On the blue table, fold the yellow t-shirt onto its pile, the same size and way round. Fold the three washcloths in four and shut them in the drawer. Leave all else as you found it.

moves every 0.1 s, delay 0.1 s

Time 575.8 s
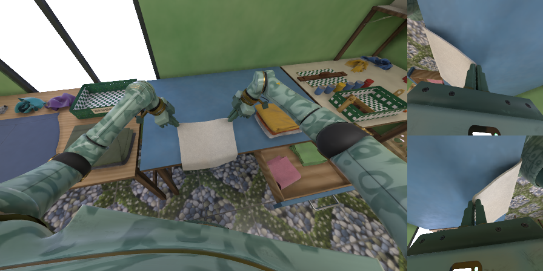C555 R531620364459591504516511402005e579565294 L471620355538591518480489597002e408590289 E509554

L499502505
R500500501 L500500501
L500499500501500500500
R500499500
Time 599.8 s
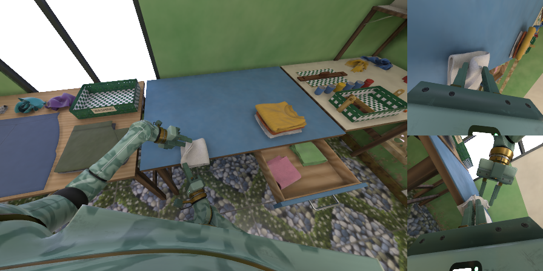C555 R480641316458494591522402504005e556614227 L483637340572567517566426510032e407602268 E509554

L489501497498500509500e496496504
L487502497498500512500
L486502497497500514500
L485502497497500515500
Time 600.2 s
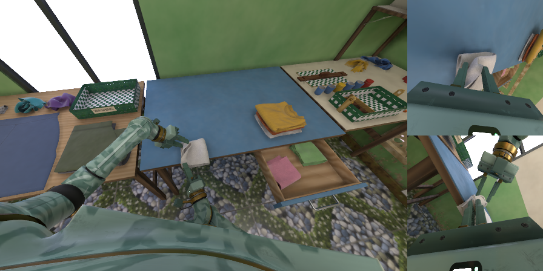C555 R480641316458494591522403504005e557614227 L478638339561577516577437512032e405600270 E509554

L484503497497500515500
L484502496497500515500
L483502496497500515500
L483502497497500513500
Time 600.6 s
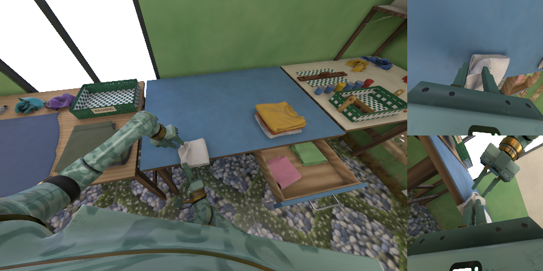C555 R480641316458494591522403504005e557614227 L471639338542590513589456515032e402597275 E509554

L484501497498500511500
L483498496498500508500
R500500499500500499500 L484493496499500506500
L485487497
